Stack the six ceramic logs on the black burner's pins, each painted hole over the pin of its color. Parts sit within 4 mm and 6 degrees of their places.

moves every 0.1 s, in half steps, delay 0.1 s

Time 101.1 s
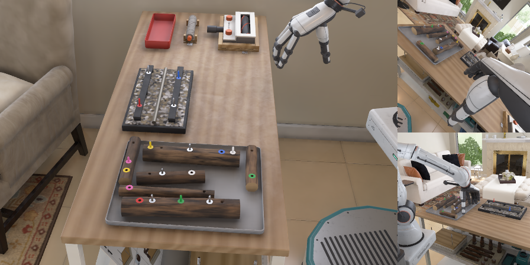C536 R592707634500600500402500482137t521485675i530648677m506649678r482650673l460647646e684599574

hold
B505499495
B516496484
B531492469
B544489456
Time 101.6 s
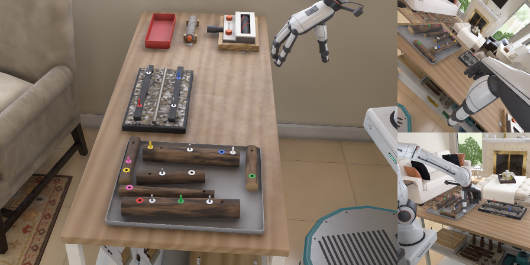C536 R590707637499600501401499485137t521484675i530648677m506649678r482650673l460647646e681599574

B552487448
B553486447
B549487450
B539490460
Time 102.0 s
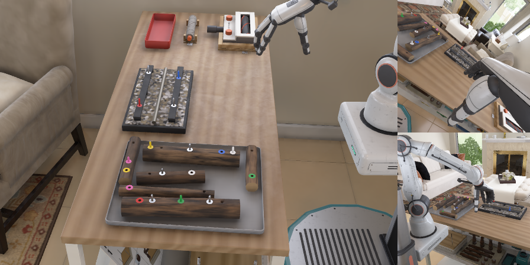C536 R575707655500600501400500501137t521484675i530648677m506649678r482650673l460647646e658599578

B526493472
B512497486
hold
hold
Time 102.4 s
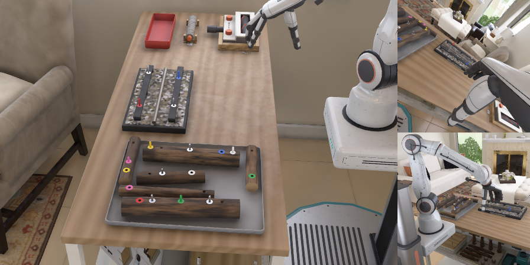C536 R571707664500600500400500508137t521484675i530648677m506649678r482650673l460647646e645599583

hold
hold
hold
hold
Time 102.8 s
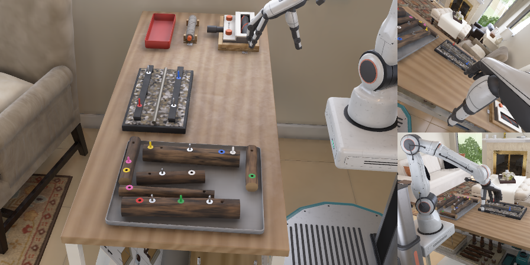C536 R571707664500600500400500508137t521484675i530648677m506649678r482650673l460647646e645599582

hold
R490500487500506500500t500505501i500495501m500495500r500495500l500497502
R477500471500514500500t500510501i500490501m500489500r500489500l500492504
R466498456501520498500t500511501i500487501m500488500r500488500l500492504
R461498447501524498500t500512500i500489500m500488500r500488500l501494503
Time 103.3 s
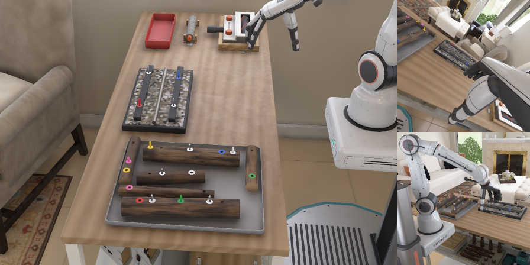C536 R569707661500600500401500513132t521490676i530642678m506644678r482644673l460643648e647600580

R460498445499526497500t500512500i500489500m500488500r500488500l501496502
R459498446499526497500t500512500i500490500m500488500r500488500l501495503
R461498449499524497500t500513500i500489500m500488500r500488500l500491504
R462498452499522497500t500512500i500489500m500488500r500488500l500490504
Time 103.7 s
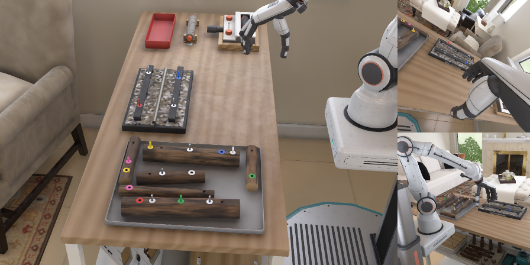C536 R560707650504600499405503531100t522506677i530627678m506627678r482628673l461636652e655601575

R463498454497522497500t500510500i500489500m500488500r500488500l500489502
R463500454497522497500t500510500i500489500m500488500r500488500l500489501
R463500454497522497500t500509500i500490500m500495500r500495500l500489500
R463498452497522497500t500508500i500495500m500495500r500495500l500490500
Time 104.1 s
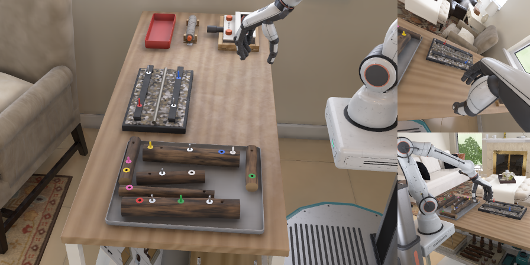C536 R552707640507600498412507547072t521520677i530612678m506612678r482612673l461621655e659601579

R462498450496524498500t500502500i500497500m500496500r500497500l500497500
R456500445496526498500t500502500l500497500
R450500438497530497500t500503499i500496499m500499499l500497500
R447502430497534497500t500499500i500499500m500499500l500501500
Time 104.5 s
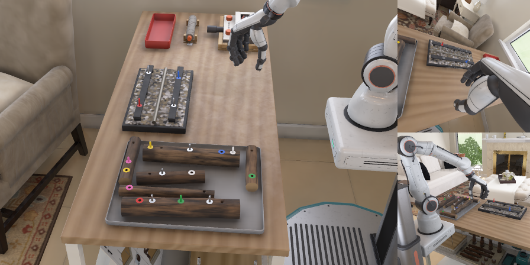C536 R544707628508600494422510562059t522526677i530606678m506606678r482607673l461613655e657601585

R438502420498540499500t499500500m500500501l500498500
R431500411499544502500t500499500m500500501
R427500405501544503500t500501500
R427502400505546504500
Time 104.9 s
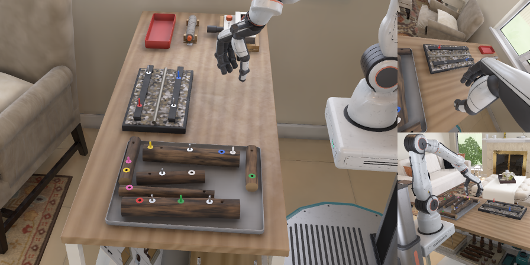C536 R530707612507599492444511582058t521527676i530605678m506606678r482607673l461610655e643599590

R428504401507546505500
R429510404507546503500
R432526409506544502500
R436546415506540502500
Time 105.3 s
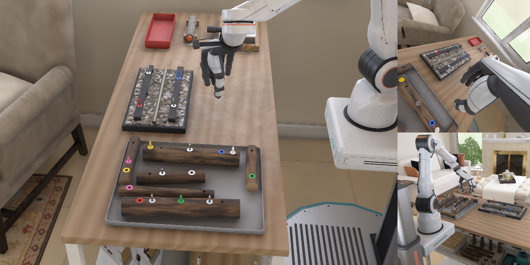C536 R514708590501600497476504597057t521527676i530605678m506606678r482607673l461609655e618602584

R447568428504534502500
R455588440500528500500
R469600461498520499500
R482600480497512501500
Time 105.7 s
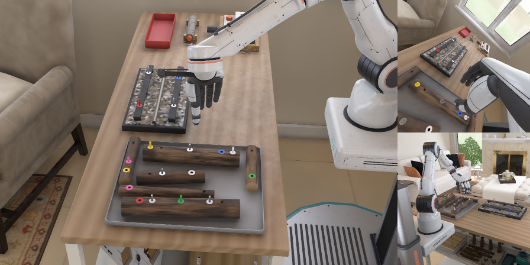C536 R501721574500600501503499600057t521527676i530605678m506606678r482607673l461609655e594615572

R494582493
R500562500496502500500
R501538503
R500522504497500501500
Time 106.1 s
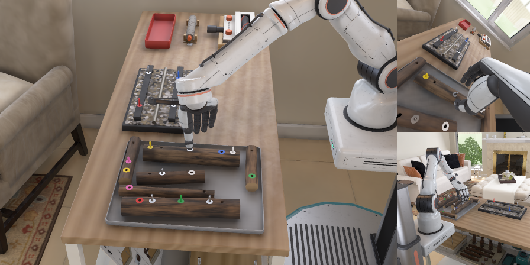C536 R498740570501600501509499600057t521527676i530605678m506606678r482607673l461609655e584624567

R503508503
R503504503
hold
hold
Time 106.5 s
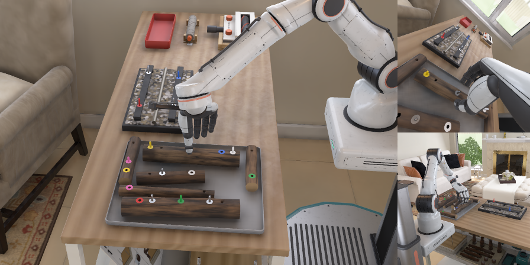C536 R498743570500600500509500600057t521527676i530605678m506606678r482607673l461609655e583625567

hold
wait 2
R503498503
R505496504
hold
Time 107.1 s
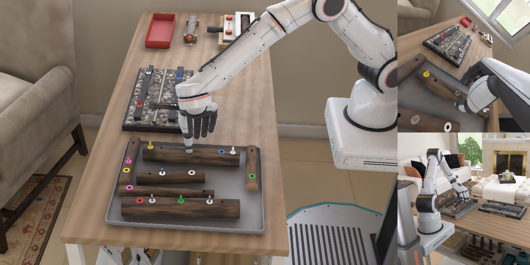C536 R498743570500600500509500600057t521527676i530605678m506606678r482607673l461609655e583625567

hold
hold
R502502501
R502504501
R502508501
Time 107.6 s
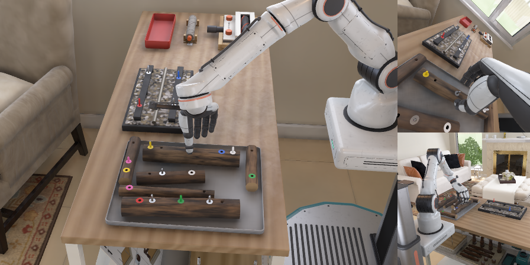C536 R498743571500600500509500600057t521527676i530605678m506606678r482607673l461609655e583625567

R502508501
R502508501
R500508500
R500508500
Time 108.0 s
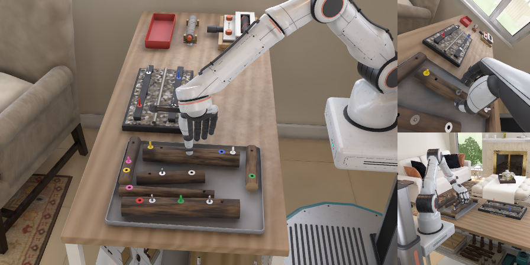C536 R498746570500600500509500600057t521527676i530605678m506606678r482607673l461609655e582626567

R502508501
R502510501
R502510501
R502508501
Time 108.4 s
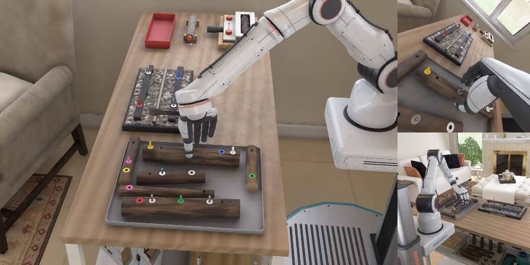C536 R498748570500600500509500600057t521527676i530605678m506606678r482607673l461609655e581627566

R504508502
R503508503
R501508503
R502508501
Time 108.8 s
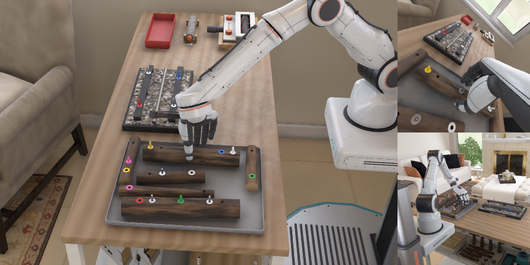C536 R498750570500600500509500600057t521527676i530605678m506606678r482607673l461609655e580628566

R502510501
R502510501
R501508503
R503508503
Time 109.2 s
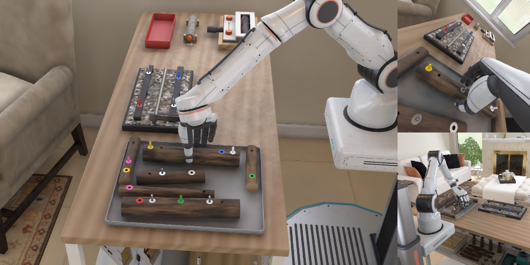C536 R498753570500600500509500600057t521527676i530605678m506606678r482607673l461609655e579629566

R503508503
R502508501
R502508501
R502508501
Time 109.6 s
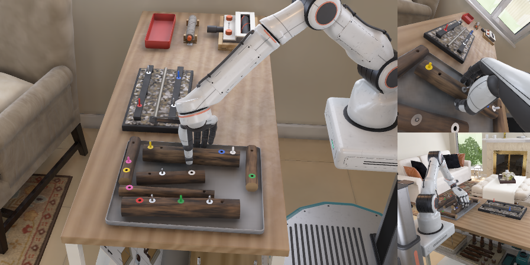C536 R498755570500600500509500600057t521527676i530605678m506606678r482607673l461609655e579630565

hold
R502500501
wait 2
Rt500502500i500496499m500496499r500497500l500499500
Rt500508500i500490499m500491499r500491500l500493500
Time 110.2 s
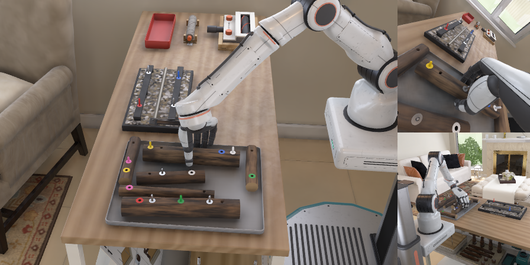C536 R498756570500600500509500600057t521527676i530605678m506606678r482607673l461609655e578631565

Rt500502500i500497500m500498500r500493500
Rt501508499i500498500m500500499r500495500l500494500
Rt502522495i500491498m500497498r500497499
Rt503536490i500483495m500492497r500495499
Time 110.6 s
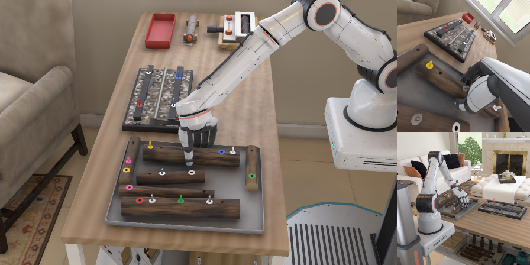C536 R498756570500600500509500600049t521531676i530601678m506602677r482600673l461602655e578631565

Rt503535490i499482495m500492498
R501498503t503536490i499479495m500489498r500494499l500498500
Rt502536489
hold
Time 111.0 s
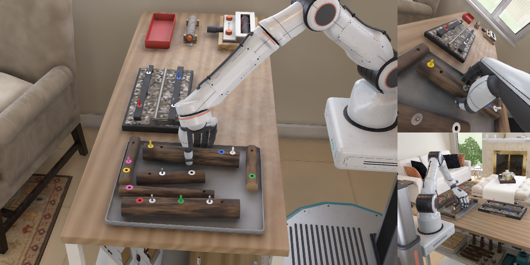C536 R498756570500600500509500600046t522533676i529600678m505600677r482599673l461600655e578631565

hold
R503482503
R502464505499498502500
R498440510499494502500
R496422520500490500500
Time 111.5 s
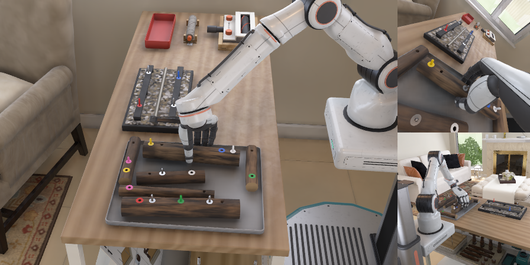C536 R498753570500600500508500600046t523533676i529600678m505600678r482599673l461599656e580629566

R492412544498476499500
R490418572496464500500
R485434598492452499500
R483456608490444498500t500536489r501494498
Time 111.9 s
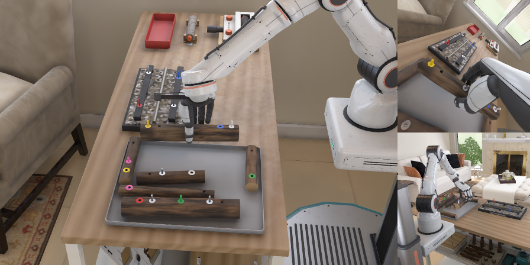C536 R496737580500600498490502600046t523533676i529600678m505600678r482599673l461599656e589618573

R480474617490440498500
R480484617490440498500
R479492619494438498500
R481492613499440502500
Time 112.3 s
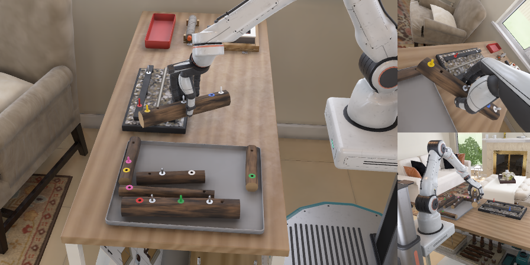C536 R493731603506599491449511585046t523533676i529600678m505600678r482598673l461599656e598610587

R485494600502448505500
R486494585503456508500
R488494577505460509500
R490496565505466509500t499536489m501490497r501495499
